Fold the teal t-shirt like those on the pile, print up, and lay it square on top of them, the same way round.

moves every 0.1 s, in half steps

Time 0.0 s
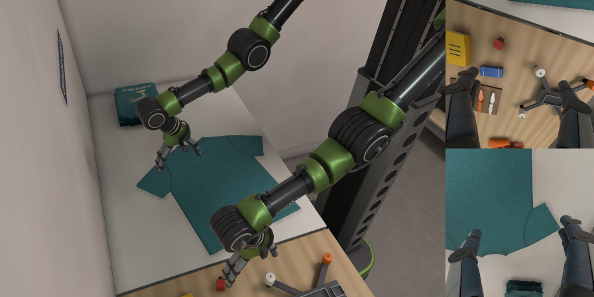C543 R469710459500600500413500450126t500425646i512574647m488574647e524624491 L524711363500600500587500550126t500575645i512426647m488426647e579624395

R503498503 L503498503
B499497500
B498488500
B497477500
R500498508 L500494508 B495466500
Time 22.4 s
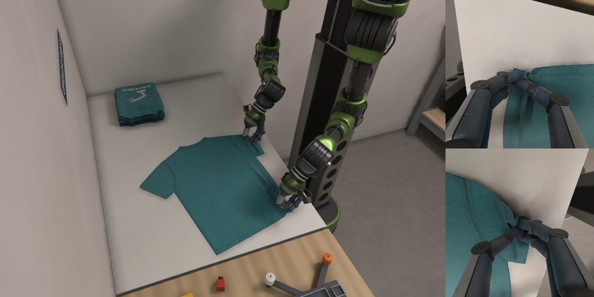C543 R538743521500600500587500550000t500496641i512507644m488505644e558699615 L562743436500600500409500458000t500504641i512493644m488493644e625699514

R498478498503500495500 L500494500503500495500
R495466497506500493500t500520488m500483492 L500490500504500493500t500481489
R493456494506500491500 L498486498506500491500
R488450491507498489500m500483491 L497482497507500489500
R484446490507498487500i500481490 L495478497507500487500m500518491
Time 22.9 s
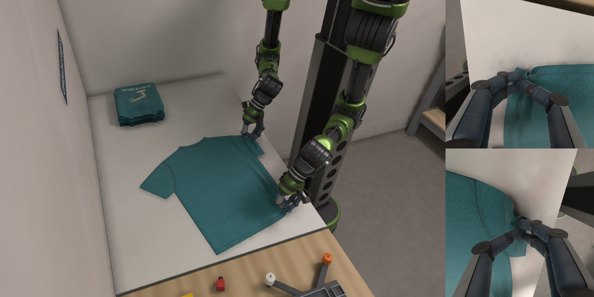C543 R537736520505600503587494550000t500497641i512507645m488505644e559700610 L562741435505600503410506458000t500503641i512493644m488493644e623700511

R478444487507500487500 L495478497507500485500
R473446484507500487500 L493478496507500485500
R467448480507500487500 L493480496509500488500
R464450478509500488500 L491482496509500488500
R460454477509500488500 L491484496509500488500
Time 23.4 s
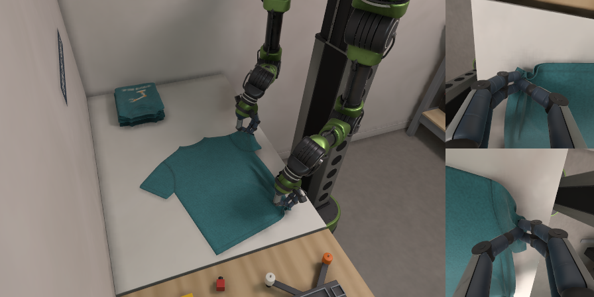C543 R531726517514599508585484549000t500498641i512507644m488505644e558702598 L561737435514599508411516458000t500503641i512493644m488493644e619702504

R457458474509500486500 L489484493507500485500
R453462473507500485500 L489484493507500485500
R449466470507500487500 L487486493507500485500i500518491
R447472470507500487500 L487488493507500487500
R448476468507500487500 L487490493507500487500
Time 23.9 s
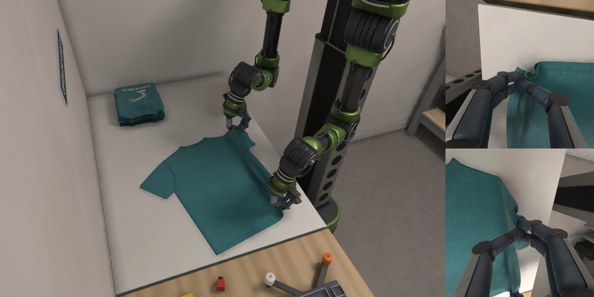C543 R522719511524596513583473548000t500498641i512507645m488505644e553702581 L558734433524596513413527459000t500503641i512493644m488493644e613702496

R447482470507500489500 L487490495507500487500
R451486471507500489500 L487492495507500489500
R456492476506500491500 L489494495506500491500
R464494480506500493500 L491496496506500493500
R474496486503500495500t500519488 L494498499503500495500m500518491
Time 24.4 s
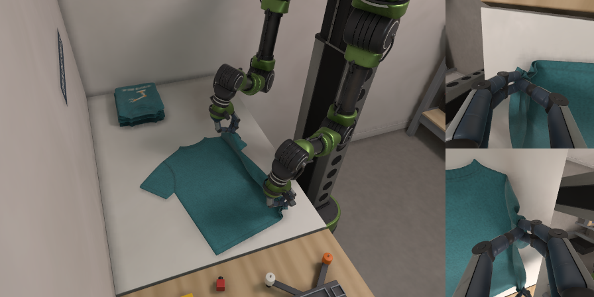C543 R512716505531593518581464547000t500498641i512507645m488505644e545700570 L556733432531593518415535461000t500503641i512493644m488493644e608702490

R483498492 L496498499
R493500496500500498500
R496500499 L500498500500500498500
L502500502
Lt500481488
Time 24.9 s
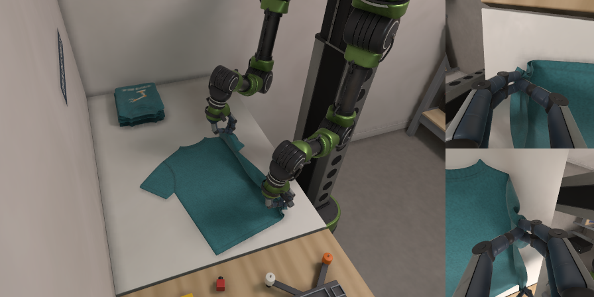C543 R510716504533593519580462546000t500498641i512507645m488505644e544699567 L555733431532593519416537461000t500503641i512493645m488493644e607702489

hold
hold
hold
hold
R503498503
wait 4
R498496502 L502494500
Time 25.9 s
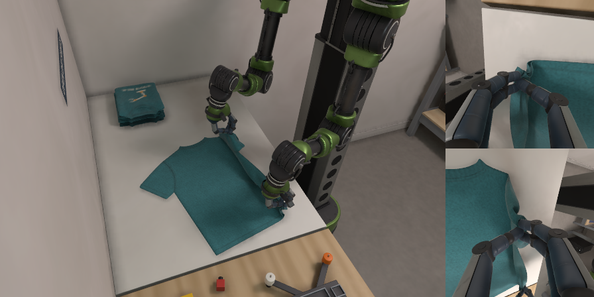C543 R510716504532593519580463546000t500498641i512507645m488505644e544699568 L555733431533593519416538461000t500503641i512493645m488493644e607702489

R494494501500500498500 L500490500502502500500
R486494497503500497500 L498492500502502498500
R481498492503500495500 L497494497503500497500
R472502486503500495500 L495498497504500493500
R466506480504500493500 L493500496504500491500
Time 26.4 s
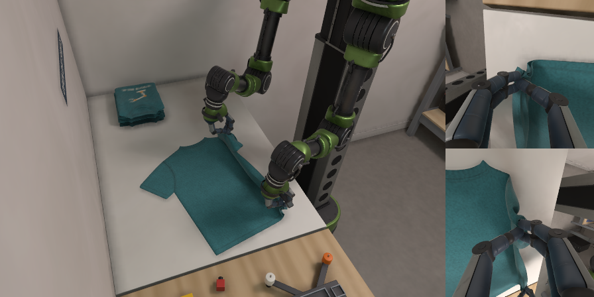C543 R508716503535592520579460546000t500498641i512507645m488505644e541698565 L555732431534592520416540462000t500503641i512493645m488493644e605702487

R458510476504500491500 L491502494506500491500
R456516476507500489500 L489504493507500489500
R454520475507500489500 L489504493507500489500
R456522476507500489500 L489506493507500489500
R458526476507500489500 L491506494507500489500
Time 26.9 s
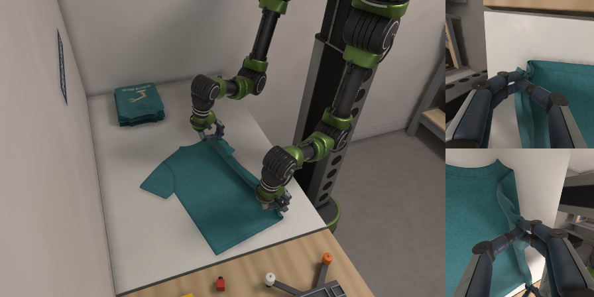C543 R499719497541588524576452544000t500498641i512507645m488505644e534694558 L553733429541588524420547464000t500503640i512493645m488493644e601701483

R460530479507500489500 L491508496507500487500
R464534480507500489500 L493510496507500487500
R465536482505500489500 L491510496507500487500
R469540483505502489500m500483491 L493512496507500489500
R472542486505502489500 L493512496507500489500
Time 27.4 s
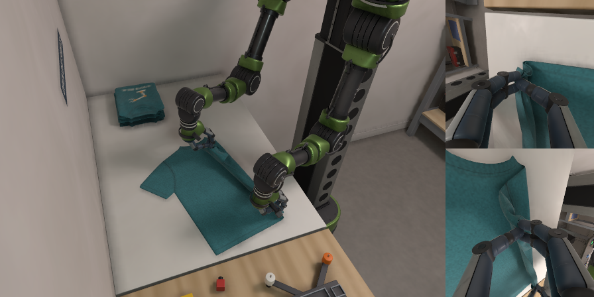C543 R492726493549583528572444541000t500498640i512506645m488504644e528690552 L551735428548583528424556467000t500503640i512493645m488493644e596700479

R478544487507500489500 L497514497507500489500
R482544490507500489500 L497514497505500489500
R485544493507500489500 L498514498505500489500
R489542495504500491500 L498514500505500489500
R493536496504500493500 L498512500506500491500
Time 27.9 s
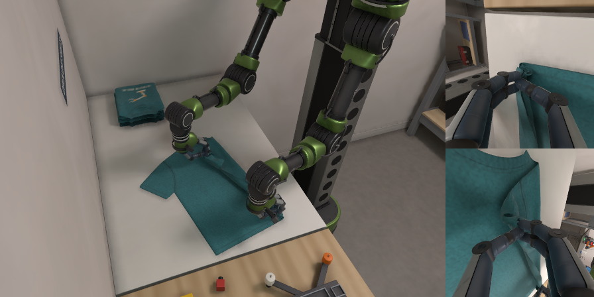C543 R488735491555577532567436538000t500498641i512506645m488504644e523685547 L551738428555577532429563469000t500503640i512493645m488493644e593699476

R496530499504500493500 L500508500504500493500
R498522500 L500506500
R500514500 L502504500501502496500
R502508502
hold
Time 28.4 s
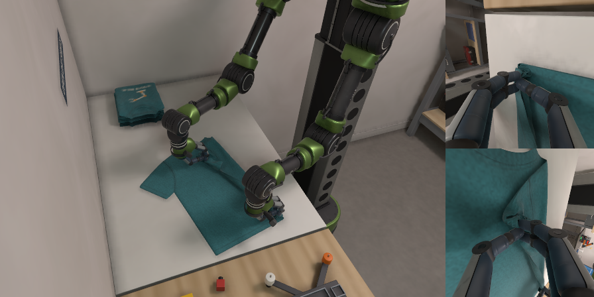C543 R487739490558575533565433537000t500498641i512506644m488504644e521684546 L551740427558575533431566471000t500503640i512493645m488493644e591698474

R502500502 L502498502500500500500
hold
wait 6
R500496502500500498500t500518489 L500494502t500483490i500517491m500517491
R500492502t500511494i500487494m500489495 L498490500500498500500t500486492i500514493m500514493
R498492500t500498501i500498499m500499500 L496488499t500491496i500510496m500510496
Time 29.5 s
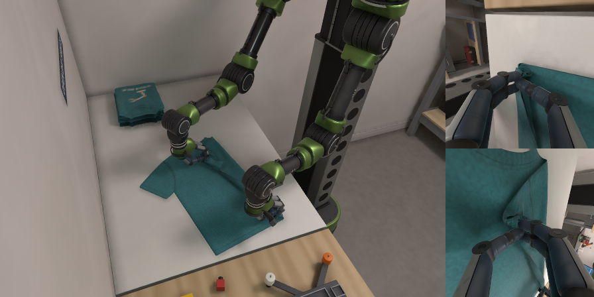C543 R487739490558574533564433537000t500498641i512506645m488505644e521683545 L550739427558575533431566471000t500503640i512493645m488493645e591698474

R498492500498500502500t500488505i500507502m500508503 Lt500503502i500501500m500501500
R498494500493500513500t500487505i500507502m500510502 L500492502493500511500t500511505i500494502m500494502
R502494502487500524500t500487504i500508501m500510501 L502494502487500524500t500513504i500492501m500492501
R503496505482500533500t500494501 L503494505480500533500t500512503i500492501m500491501
R505496505480500536500t500496500i500504500m500504500 L505496505480500536500t500506501m500495501
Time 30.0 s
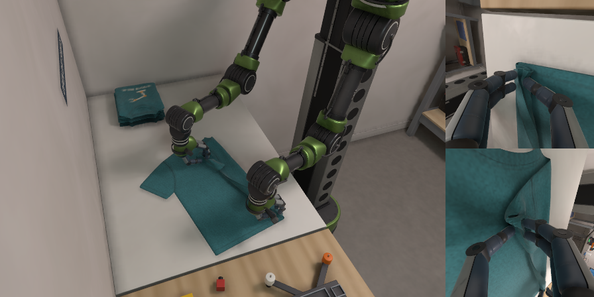C543 R487738490550581529571442540015t500483646i512515646m488515646e524687549 L550738427550581529425558467012t500515645i512486646m488486646e595699477

R505496505478500536500 L505496505478500536500t500503500i500496500m500496500
R505498505477500538500t500497500i500503500m500503500 L503498503477500538500t500503500i500496500m500496500
R505500503477500538500 L503500503477500538500
R505500503477500538500t500497500i500504500m500504500 L503500505477500538500t500504500i500496500m500496500
R505502505477500538500 L505502505477500538500
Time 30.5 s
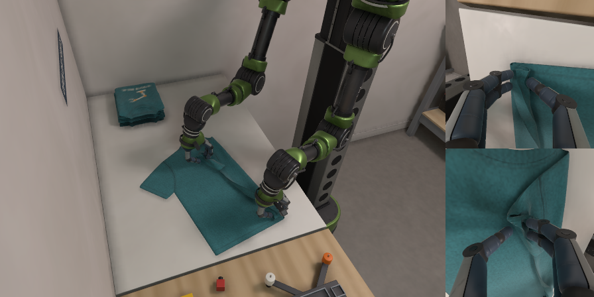C543 R487738490530594517582466547022t500480646i512519647m488519646e535695559 L550738427530594517415534461021t500520646i512482646m488481646e606702488

R505502505479500538500t500496500i500504500m500504500 L505502505477500538500t500504500i500496500m500496500
R505504505479500538500t500497500 L505504505479500538500
R505504503480500536500 L505504505480500536500
R505504503484500525500 L505502505484500527500
hold
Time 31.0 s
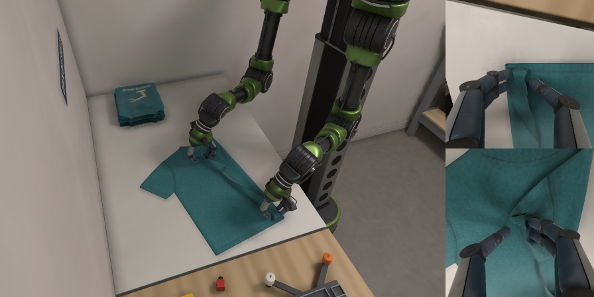C543 R487739490503600502587497549030t500476646i512523647m488523646e545700570 L550740427503600502409503458030t500524646i512477646m488477647e616702500

hold
L500500500
hold
hold
hold
R500500502500500502500 L502502500
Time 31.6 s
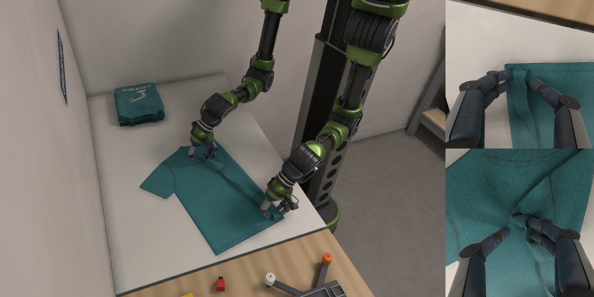C543 R487740490501600500587499550030t500476646i512523647m488523646e545700572 L550740427500600500409500458030t500524646i512477646m488477647e617702502

R498502500 L498504500
R493504496500498502500 L495504497
R487504493 L489502493
R480502489 L484502490
R476500487 L478500489
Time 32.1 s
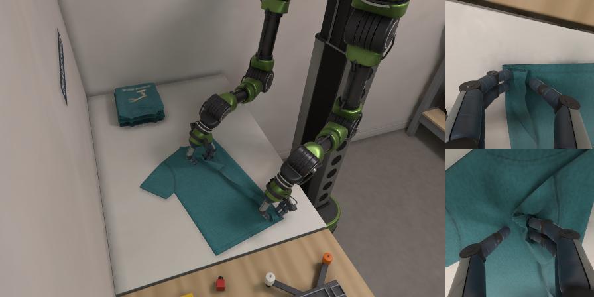C543 R485740489500600500586500550030t500476646i512523647m488523646e545700570 L549740426500600500409500458030t500524646i512477646m488477646e616702500

R472498486 L474500488
R471498483 L474500486
R469500483 L474498486
R469500483 L474498486
R472500486 L476498487
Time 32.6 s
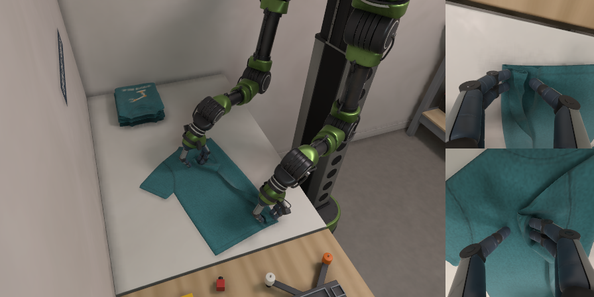C543 R480740486500600500586500550030t500476646i512523647m488523646e541698566 L544741423500600500409500458030t500524646i512477646m488477646e613702496

R478498489 L482500490
L489500495
Ri500499500
hold
hold
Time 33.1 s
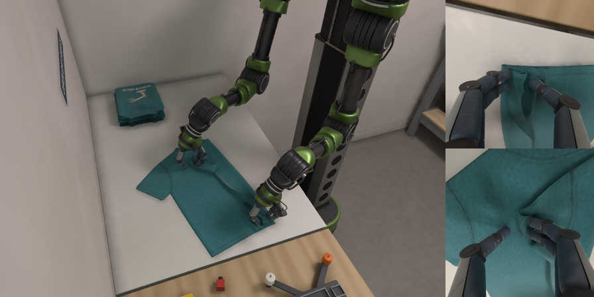C543 R476741484500600500586500550030t500476646i512523647m488523646e539697564 L541741422500600500409500458030t500524646i512477646m488477646e611702494

R502500502 L502498502
R503500503 L505498503
R509500506 L511498507
R514500509 L514498509
R518500512 L518500512
R522500513 L522500513
